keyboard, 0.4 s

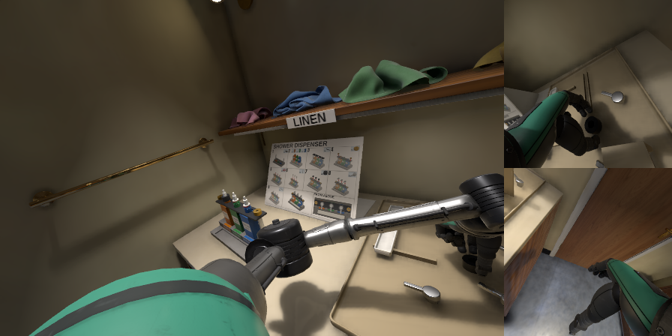R 372 346 -166, 0 100 0, 91 0 41, 96, tips 15 -12 123, 21 106 124, 4 106 125, -13 107 122, -28 104 102. L 368 409 332, 1 100 -1, -48 -1 -88, 45, tips 15 -17 124, 24 -76 125, 6 -76 125, -10 -40 66, -22 -39 59. Base. Head 67 9. Camera 440, -8 27 96, 96 27 0

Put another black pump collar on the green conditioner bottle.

L> f4 x2 thumb 0 -4 0 index 0 3 0 middle 0 3 0
